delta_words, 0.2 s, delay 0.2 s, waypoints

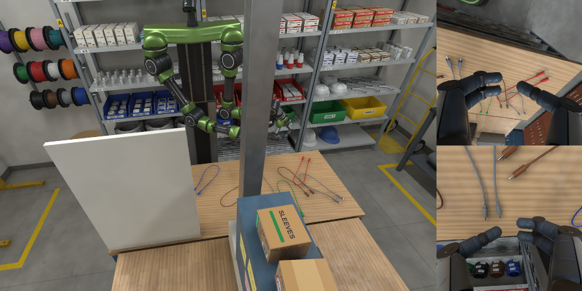R 178 1012 1112, -4 99 12, -98 -2 -18, 22, tips 0 -20 129, 12 19 130, -12 19 131. L 392 963 1261, 6 97 -22, 96 1 29, 21, tips 0 20 129, 12 -19 131, -12 -19 131. Base. Camera 1113, -2 63 78, 100 3 0

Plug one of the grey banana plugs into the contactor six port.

R left 1 tipaway 0 open 1t500500501i500500500m500500500 L left 1 tipaway 0 open 1t500500500i500500500m500500500 B500517499
